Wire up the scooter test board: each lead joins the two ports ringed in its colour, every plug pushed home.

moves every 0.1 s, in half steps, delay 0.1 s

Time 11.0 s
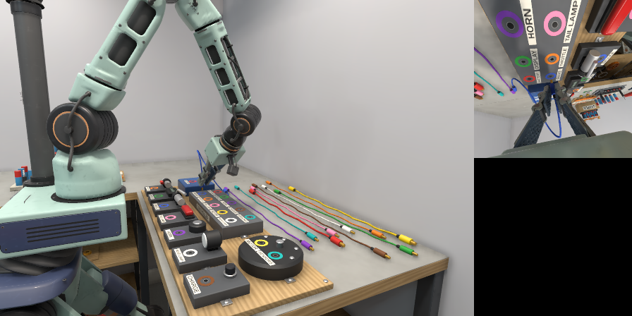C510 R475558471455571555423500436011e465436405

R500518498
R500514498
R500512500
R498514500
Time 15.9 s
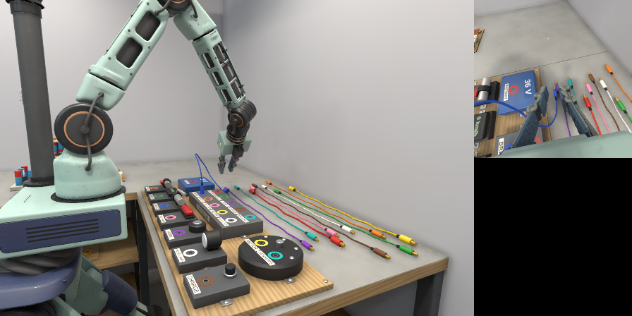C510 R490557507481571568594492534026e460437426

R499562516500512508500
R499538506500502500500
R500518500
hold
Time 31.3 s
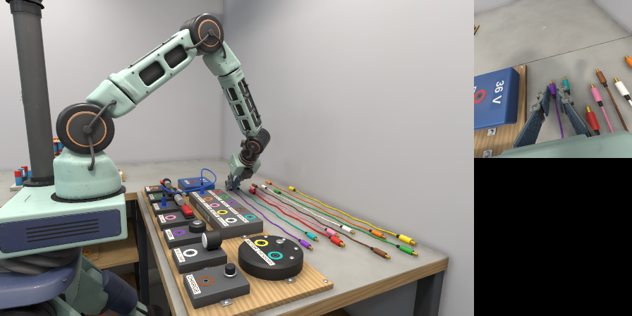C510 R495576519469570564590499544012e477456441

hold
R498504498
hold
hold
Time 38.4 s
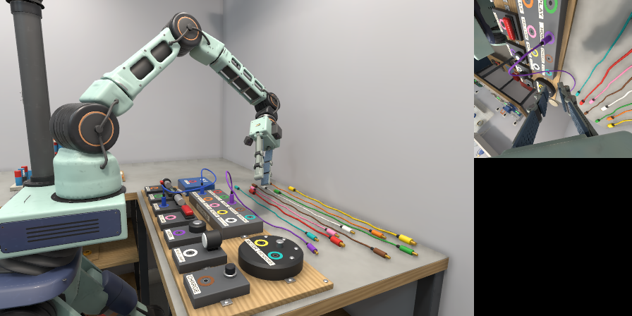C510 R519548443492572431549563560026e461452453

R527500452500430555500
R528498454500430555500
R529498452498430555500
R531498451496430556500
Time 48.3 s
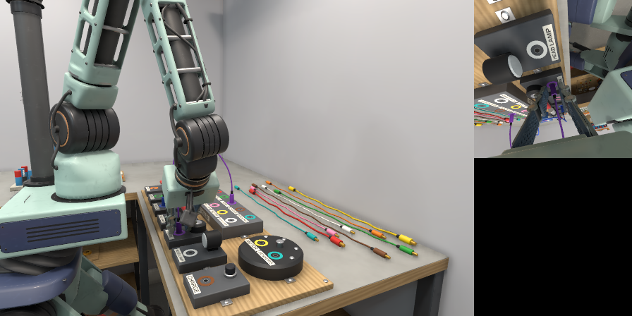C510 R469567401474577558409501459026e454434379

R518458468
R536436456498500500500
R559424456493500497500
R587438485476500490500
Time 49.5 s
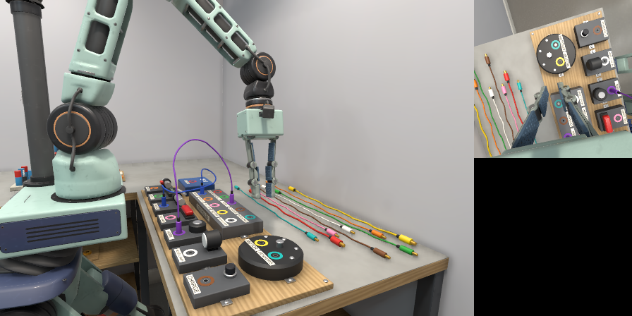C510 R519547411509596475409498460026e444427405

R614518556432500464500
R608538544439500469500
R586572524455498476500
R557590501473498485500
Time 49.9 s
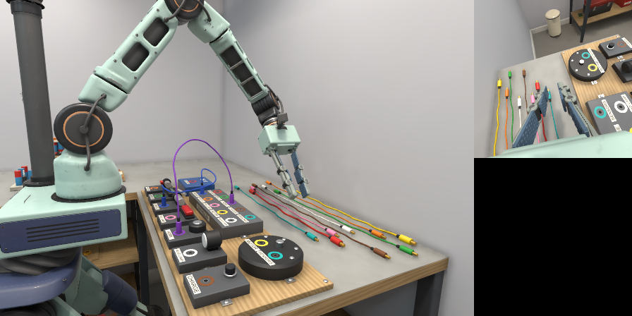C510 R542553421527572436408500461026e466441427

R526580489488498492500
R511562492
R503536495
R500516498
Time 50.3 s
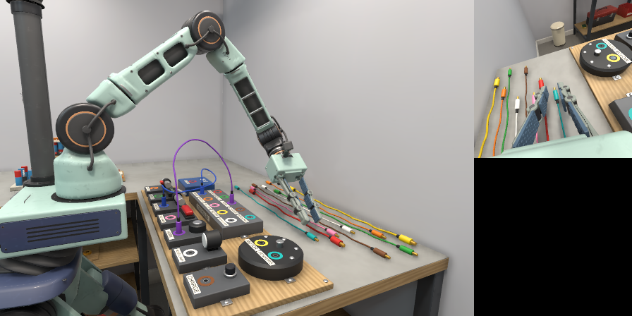C510 R547568420531564430408501461026e477456438

hold
hold
hold
R498512500500500502494
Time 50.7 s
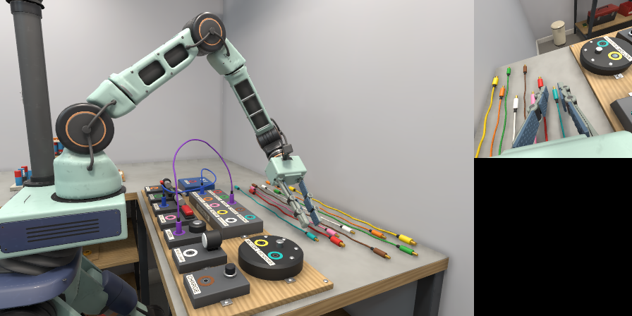C510 R547569420531565430408502461026e478457439

R498524500
R500532500500498500500
R500530500
R498522500
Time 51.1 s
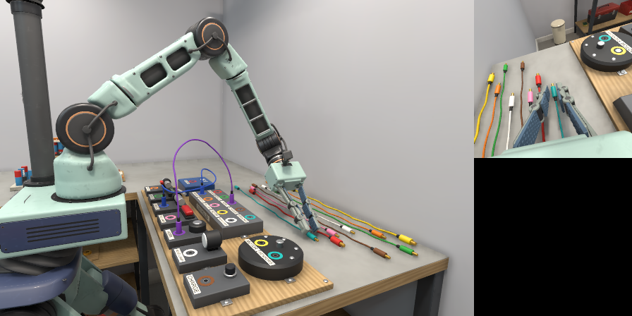C510 R547574420531565430408501460020e480459440

R500514500
R500508500
hold
hold
R500506500500500502490
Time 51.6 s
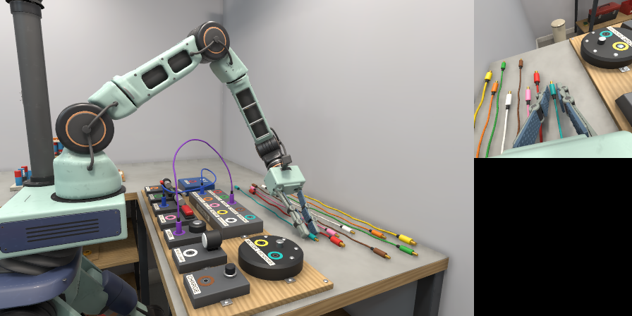C510 R547576420531564430408501460020e481461441

R500506500500500502490
R500506500502500500490
R498506498500500500485
hold
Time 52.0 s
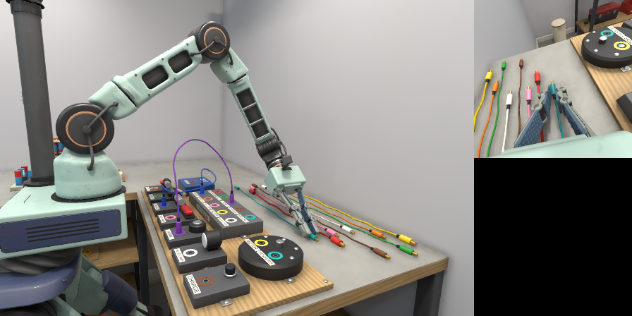C510 R547576420532565431409502460011e481461441

hold
hold
hold
hold
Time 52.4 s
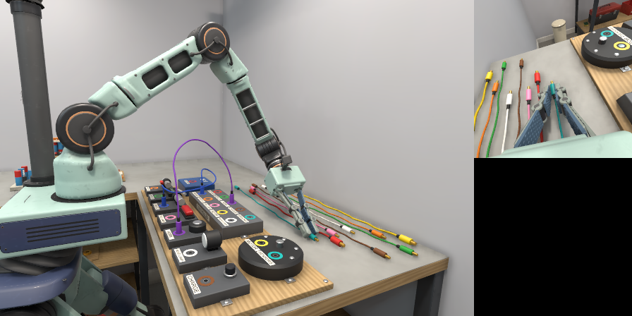C510 R547576420532564430409501459011e481461441

hold
R498480498
R496452499503500504500
R493420497515498515500
R485408495526496532500
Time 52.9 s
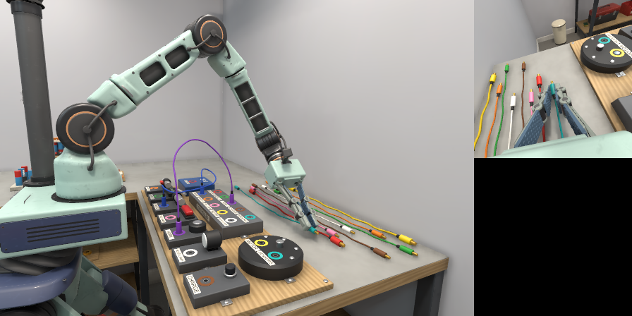C510 R546570420531566432409500459011e479458439

R476418492539492543500
R468440494548488550500
R462454493553486553500
R460460493555484553500
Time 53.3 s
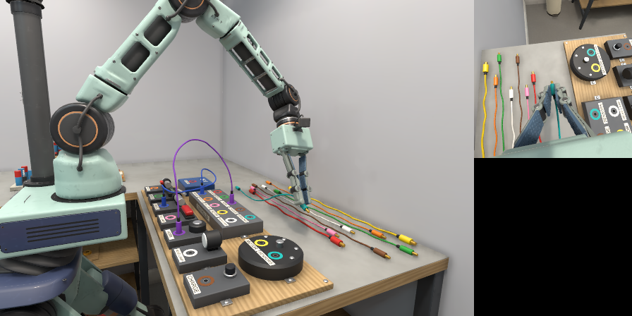C510 R541554418509590457415485450011e471442418

R458464496558484550500
R456466496562482547500
R455468496564482545500
R453470499563484543500
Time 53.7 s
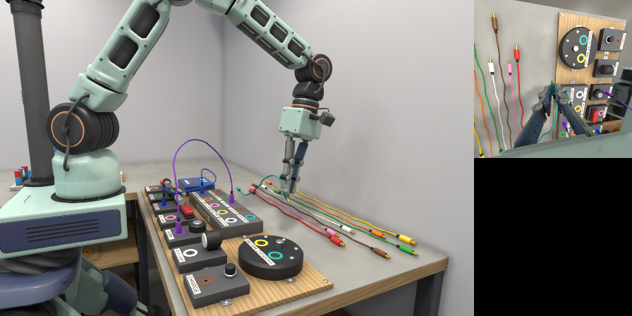C510 R531546417479598496429482432011e470440399

R445474500565484541500
R436488506564484537500
R440530516545490524500
R451570522523496514500
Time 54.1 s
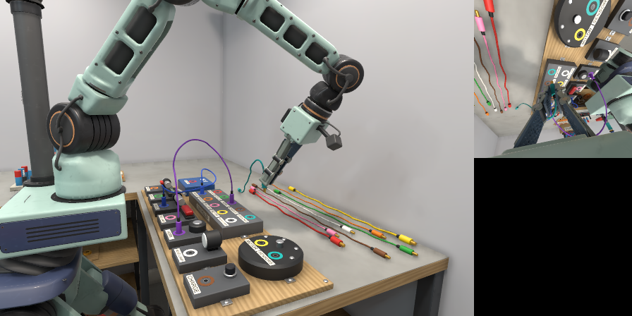C510 R519543417452582532441498419011e475446383

R467576521509498506500
R482558512
R493534503
R498514500
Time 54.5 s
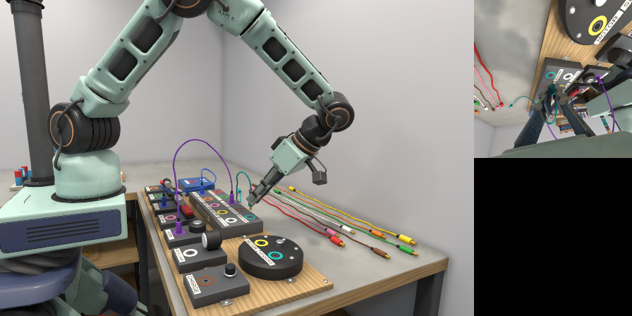C510 R513557421448577537442501418011e480452378

R500504500
hold
R500500500
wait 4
R500508500
R500518498
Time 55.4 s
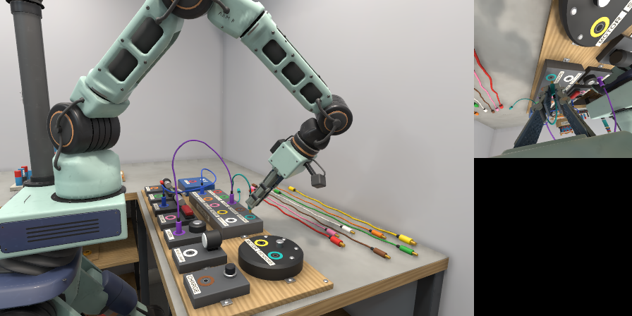C510 R513558421449577537442501418011e480452378

R500520498
R500514500
R500512500
R500512500
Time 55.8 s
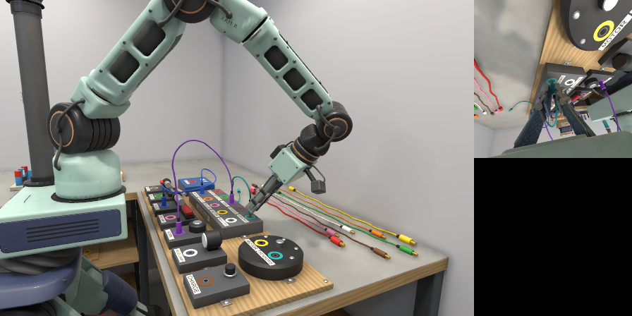C510 R513561421448577537442501418011e482454378

R500510500
hold
hold
R500512500
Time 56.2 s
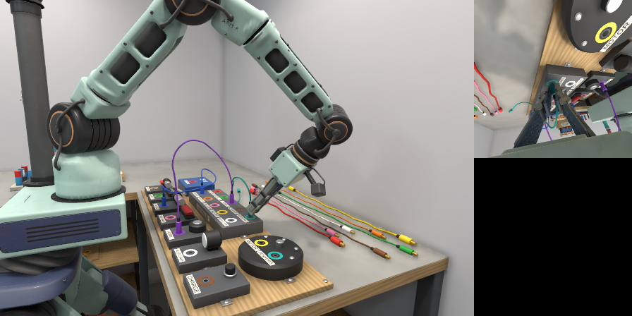C510 R513562421448577537442501418011e482455378

R500518500
R500520500
R500518500
hold
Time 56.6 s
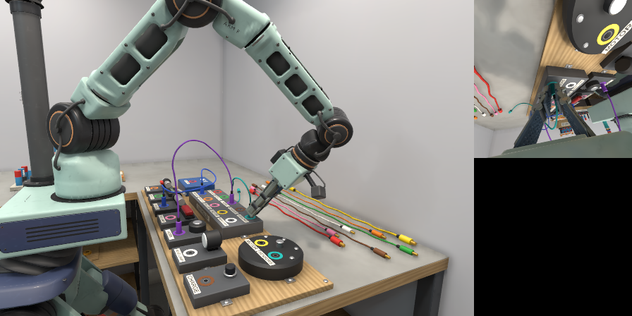C510 R513564421448577538442501418011e483456377

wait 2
R500508500
R500502500
R500500500
hold
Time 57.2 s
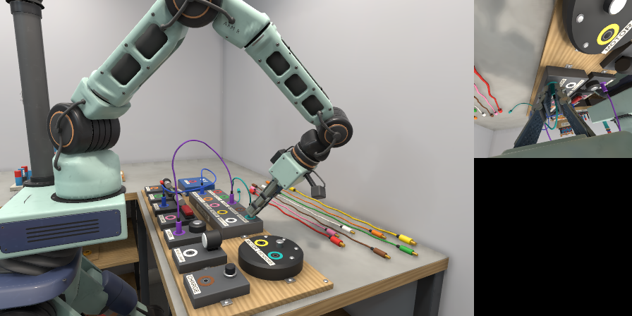C510 R513564421448577538442501418011e483456377

R500500500
hold
R500500500500500498515
hold
hold
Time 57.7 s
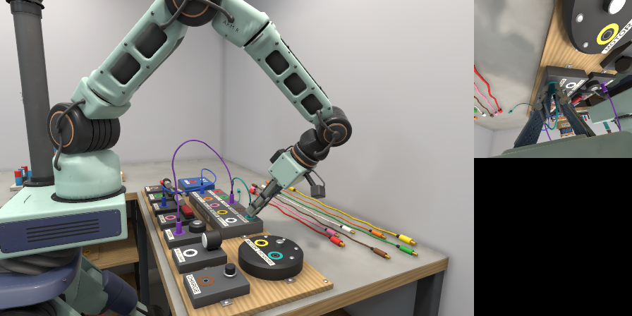C510 R513564421449577537442501418013e482455378

hold
R502496500
R514478489
R529454482
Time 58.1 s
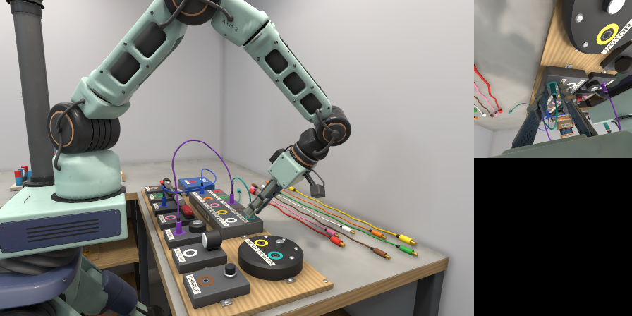C510 R513563421449578537442501418026e482455378

R539424482498504502500
R542402496495510505500
R526394528486530511500
R505398560475552519500
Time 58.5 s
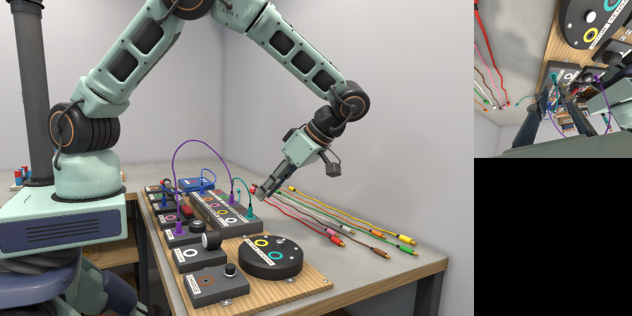C510 R521548418449578538439499420026e480452379

R488416576468568524500
R481438573467576529500
R479454571470580532500
R479466571472580534500
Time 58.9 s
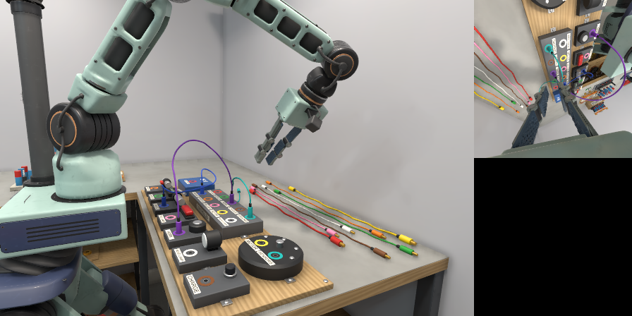C510 R520530432456579543413474459026e471441388

R479474571473580538500
R479480573475580537500
R482486575477580539500
R480490577477580541500
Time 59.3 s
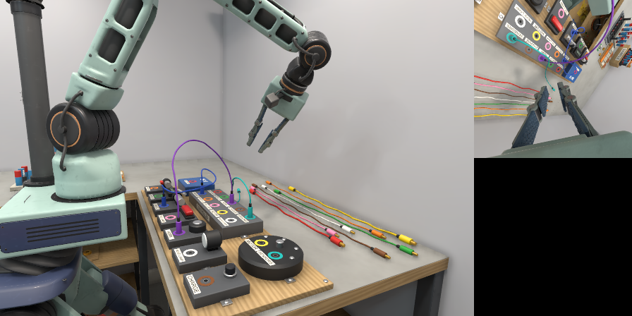C510 R515524448464578551417448520026e461434396

R480496579480578545500
R480502579484578544500
R482510579484578546500
R482516579487578549500
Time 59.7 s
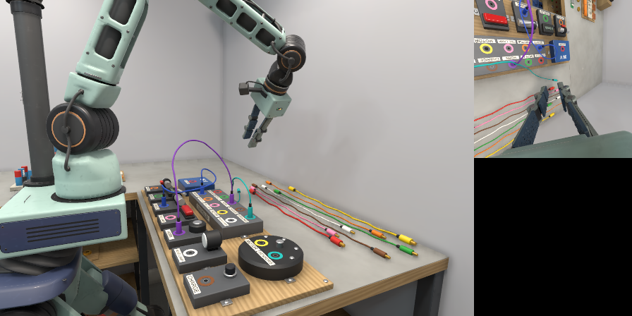C510 R510523465472576559463435566026e454431402

R486524576489578551500
R487530572491576551500
R488536567492574552500
R490542565494574554500
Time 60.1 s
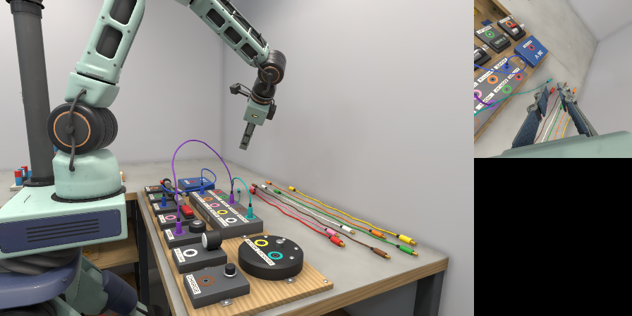C510 R507528482480572566530440574026e452430407

R491548561496572554500
R491556559498572555500
R492572563501570559500
R492590567503566557500
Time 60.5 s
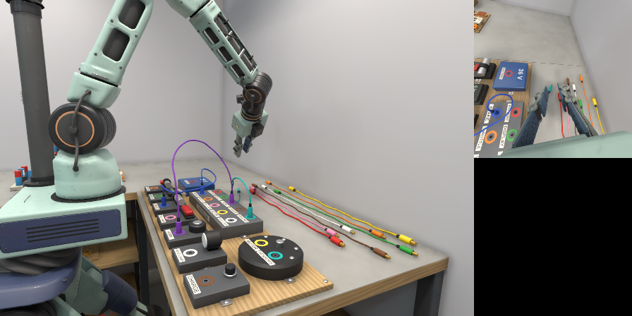C510 R505538495488568572583467544026e456432411

R494604562502550542500
R494608552501532528500
R497588535502514512500e572560515
R497566519
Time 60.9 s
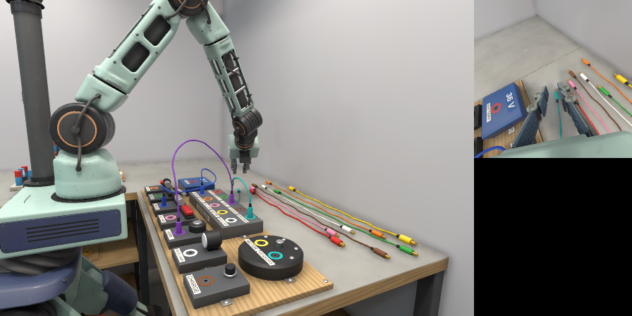C510 R503559508494564576600499509026e472443418

R499540506
R498520502500500500500
R500506502
hold
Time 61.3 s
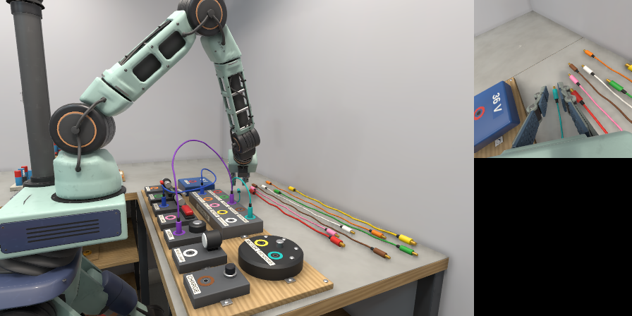C510 R503569511494564577600500507026e480450419

R500500500
hold
R500502500500500500494
R500512500
R500522498500502498500
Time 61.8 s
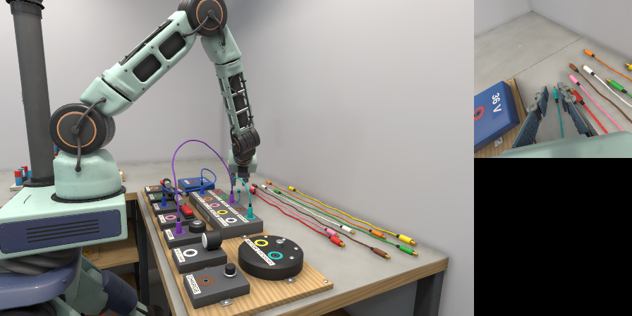C510 R503569511494564577600500507025e480450419

R500528498
R500526500
R502522500
R500514500
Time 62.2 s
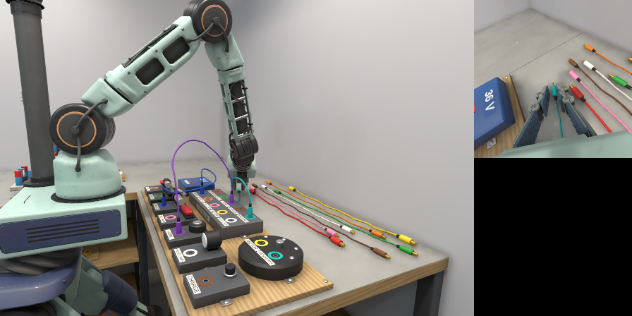C510 R503574511496564577600499506020e483454420

R500508500
R500504500
hold
hold
R500504500500500500490
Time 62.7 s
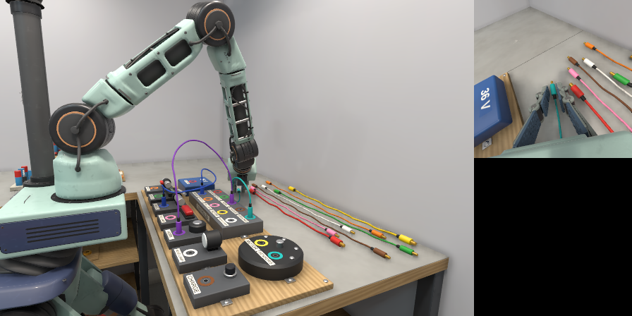C510 R503576511496564577600499506020e484455420

R500504500500500500490
R500504500498500500490
R502502500498500500488
hold
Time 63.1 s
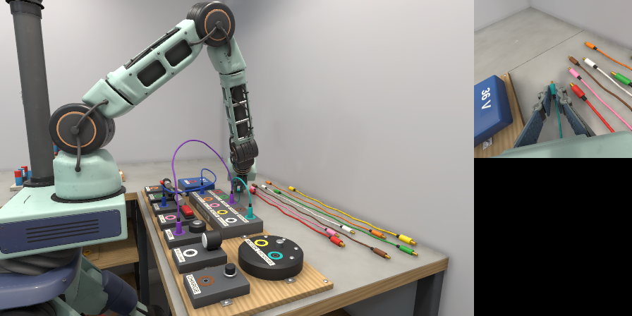C510 R503576511495564577600500507011e484455420

hold
hold
hold
hold
